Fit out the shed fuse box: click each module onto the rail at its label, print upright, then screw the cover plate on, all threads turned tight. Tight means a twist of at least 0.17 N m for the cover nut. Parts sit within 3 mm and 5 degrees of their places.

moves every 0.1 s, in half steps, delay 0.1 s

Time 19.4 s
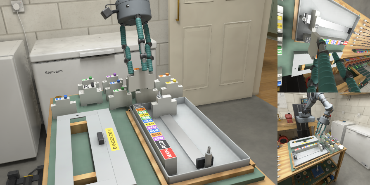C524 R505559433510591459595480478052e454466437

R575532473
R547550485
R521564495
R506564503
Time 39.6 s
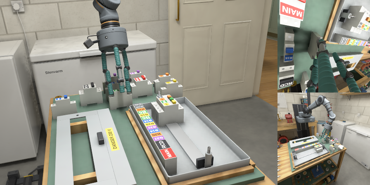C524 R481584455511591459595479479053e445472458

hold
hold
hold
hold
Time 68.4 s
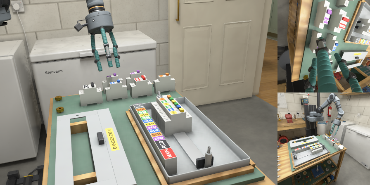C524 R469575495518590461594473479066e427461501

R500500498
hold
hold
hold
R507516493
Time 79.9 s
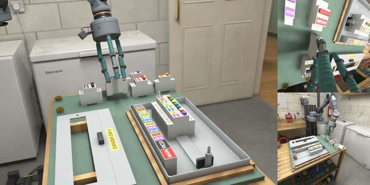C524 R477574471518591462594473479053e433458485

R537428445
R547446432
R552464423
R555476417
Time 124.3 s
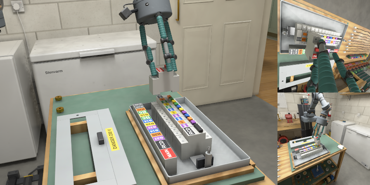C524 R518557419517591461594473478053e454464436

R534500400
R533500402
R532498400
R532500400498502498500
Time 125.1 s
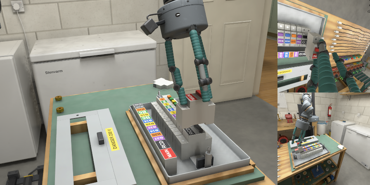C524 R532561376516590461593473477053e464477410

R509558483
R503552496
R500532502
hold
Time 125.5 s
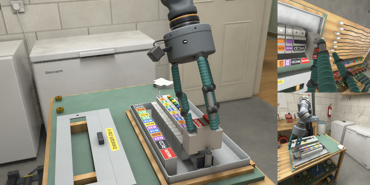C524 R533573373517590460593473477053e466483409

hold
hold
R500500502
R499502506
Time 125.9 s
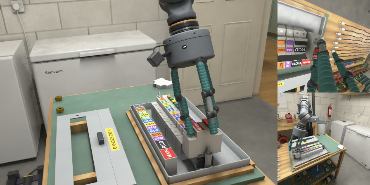C524 R533574373517590461593472477053e466483409

R498504510
R498504510
R499506506502500500500
R500508502
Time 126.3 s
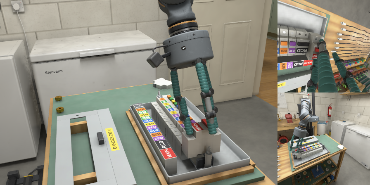C524 R533575375517590461593472477053e466484410

R500510500
R500506502
hold
hold
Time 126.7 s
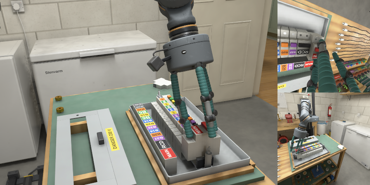C524 R533577375517591461593473477053e467484410

R500512500
R500524500
R500528500
R500524502
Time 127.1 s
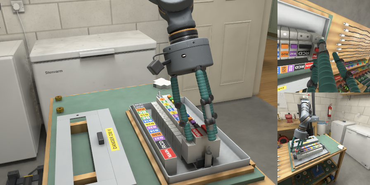C524 R533580375517591461593473477053e468487409

R498520502
R500520502
R500526500
R500532500
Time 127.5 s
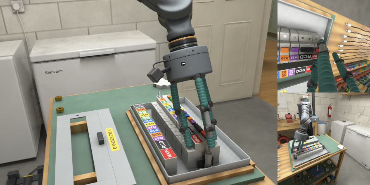C524 R533583375518590461593472477053e468489409

R500532502
hold
hold
R500518502500500500513
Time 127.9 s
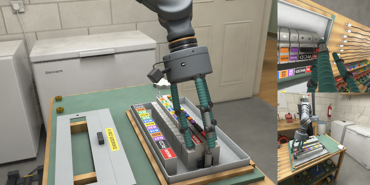C524 R533583375517590461593472477053e468490409

R499500504502500500500
R497476508502506498500
R496454516503516494506
R488454537507536493500
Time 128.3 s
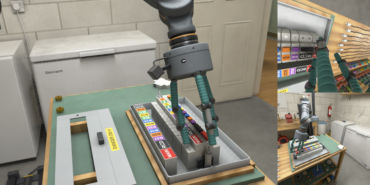C524 R532578376516591461592472472066e467485411

R485468556513558492500
R487486569515566492500
R485496569513568492500
R481500568513570492500
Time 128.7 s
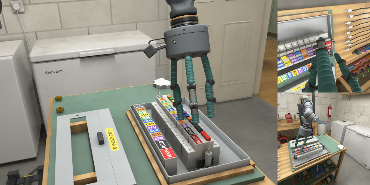C524 R529574390505594466566471431065e468489417

R481500568515568492500
R483500568515568494500
R483500568515568496500e509580505
R484502552512552498500e506562501
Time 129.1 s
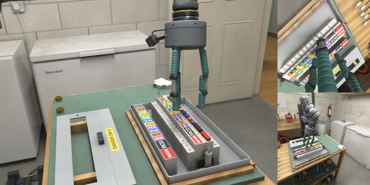C524 R526573405495597476520477405065e471501421

R490504523508524499500e500526500
R495502505e498504500
R498500500500500500500e502498498
hold
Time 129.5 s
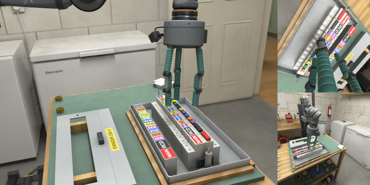C524 R524574408493598480509481402065e471504421

hold
R500500500
hold
R503500505500496500500
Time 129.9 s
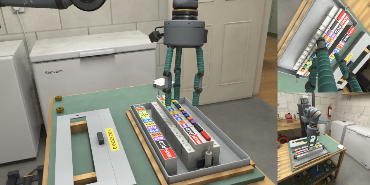C524 R524574408493598480509480402065e471504421

R500500512501492496500e493428495
R495500521503492494500e483398491
R490498525505492493500e481418491
R494498525503492492500
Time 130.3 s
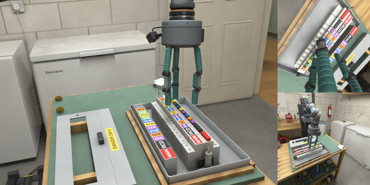C524 R524574412497598481514481403065e468490420

R498500524503490494500
R497500546506482489500
R488500579509468479500
R480498602512460474500
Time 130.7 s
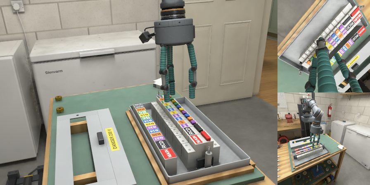C524 R523574423509598485527483405065e462478422

R479496608514458472500
R483498611514456474500
R485500609514456474500
R485500609512456474500
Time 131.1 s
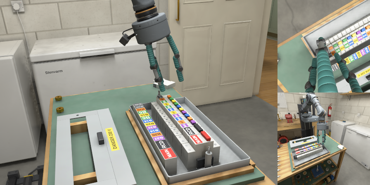C524 R519574447532595501553483417065e451469426

R484498607512458474500
R483498611514458472500e464506511
R483500609514456472500
R481504608514456474500
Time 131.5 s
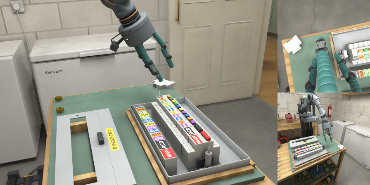C524 R515573471547585522573476435065e443470429

R481512608512456474500
R483528601512460476500
R485546583511468479500
R492558553508478485500
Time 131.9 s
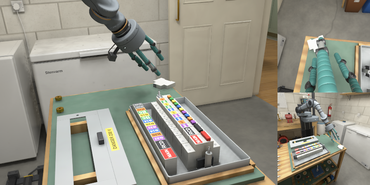C524 R511579492552574543584467456065e437486431

R498564526503488492500
R503546507
R504522501
R502504498502500498500
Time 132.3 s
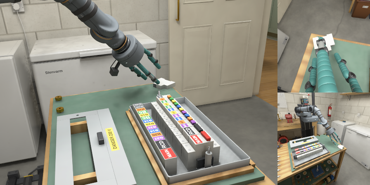C524 R510588496552572547585465460065e437498431

hold
R501500496500500500500
hold
hold
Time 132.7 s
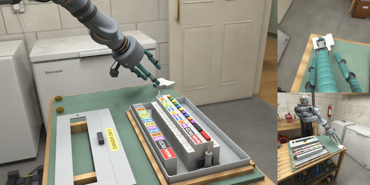C524 R510588495552571547585465459065e437498431

R505506505
R513516508
R521524511500500498500
R522526514
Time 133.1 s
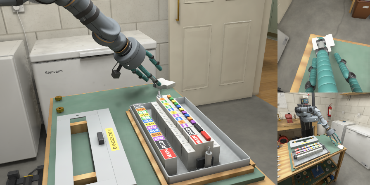C524 R513591497552571548585465460065e439502432

R518522513
R514518512
R511514510
hold
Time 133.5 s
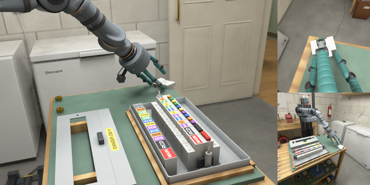C524 R516596500552571548584465460065e442506435

R502502500
hold
hold
R500500500498500500477
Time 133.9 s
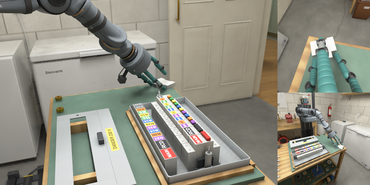C524 R517596500552571548584465460065e442507435

hold
R500498502500500500500
R500500500
hold
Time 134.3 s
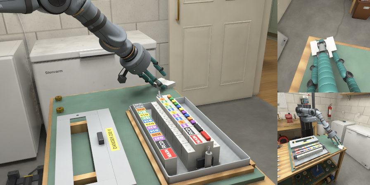C524 R516596500552571547584464460053e442506435

hold
hold
hold
hold
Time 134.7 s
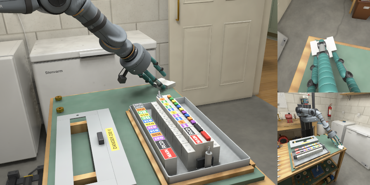C524 R516596500553571547584464460052e442507435

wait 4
Re501496504
hold
R500500500
hold
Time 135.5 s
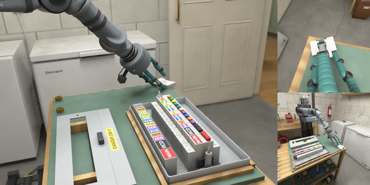C524 R516596500553571547584464460052e442506435

hold
R496486499494496501500
R490468498484488502500
R482464497467478503500e533392550
R477470494455470503500e536384570
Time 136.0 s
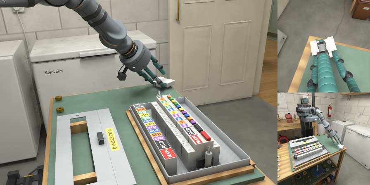C524 R515592499549575544587462468052e446493440

R472476496449466502500e524398579
R470476495447466502500e507424576
R466480495447466504500e492456566
R472480496445464504500e483482556
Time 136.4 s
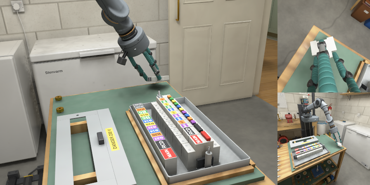C524 R509586498539588526591458506052e449476455

R472484496445464504500
R470486495445464502500
R468490497447464502500
R468494497445464502500
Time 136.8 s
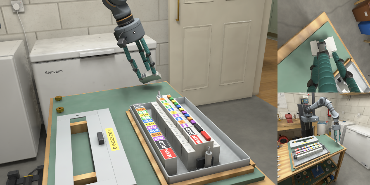C524 R503583497533594499584471545052e445476467

R468498495445462502500
R468502497445462502500
R466506495445464500500
R464508495445464500500
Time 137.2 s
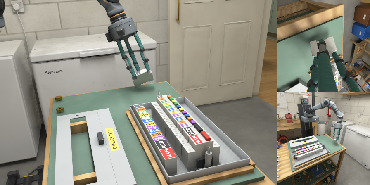C524 R496583496535589472568497573052e439482482

R464512497447464502500
R466516497449466502500
R474522496460472500500
R484528498474482500500
